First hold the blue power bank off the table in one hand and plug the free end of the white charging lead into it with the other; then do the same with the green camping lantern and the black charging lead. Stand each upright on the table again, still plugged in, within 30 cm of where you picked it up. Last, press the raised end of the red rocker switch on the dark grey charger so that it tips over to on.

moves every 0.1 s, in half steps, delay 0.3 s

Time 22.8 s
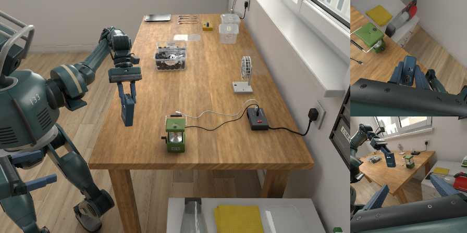C537 R409638384574527562565498424110e314674344 L454642458507582443408482464030e427617559

L479494484498514502500
L491496491
hold
L500498500
hold
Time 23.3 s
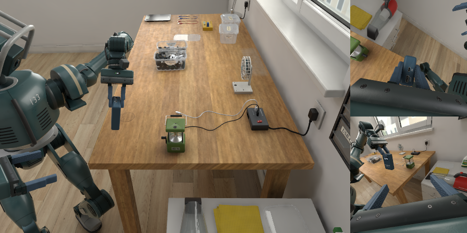C537 R409638384574527562565498424110e314674344 L445640451493580441403480483030e438621554

hold
R502502502502498500500
R509504509504494502500
R517508517506486504500e526500502
R526512526510478505500e538498503 Le504504498
R533516537514472505500e552500506
R541518547516466507500e566500509
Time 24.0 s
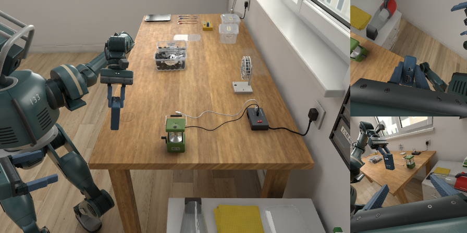C537 R410638385572527564566499425110e316674344 L445640451493580441404480483030e439621553

R546518560517460507500e577496512
R547520570519456507500e587492519
R548520578521454508500e590488525
R548518584522452506500e594480529
R548518588520454503500e596474535
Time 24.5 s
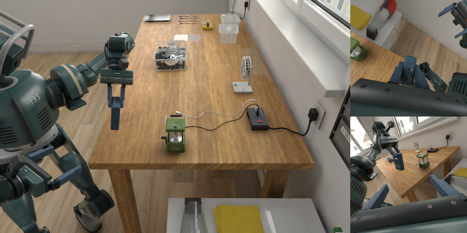C537 R419642395550521584584512447110e331674346 L445640451493581441404480483030e440622553

R545516590520460503500e591472541
R544516588518464503500e587468547
R540516581516470501500e580468550
R539514573514476499500e572466552
R533514565510482499500e563466549
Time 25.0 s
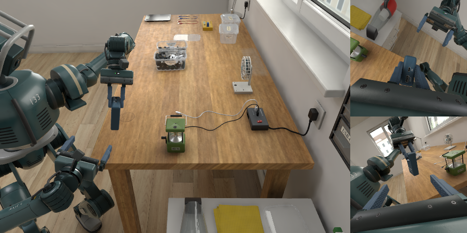C537 R431647417511505599597523488110e355669355 L445640451493581441404480483030e440622553

R530512556508486499500e553466546
R526510548506490496500e545474545
R521508538504494496500e531480536
R516504527502496496500e522484528
R509502517e515488517
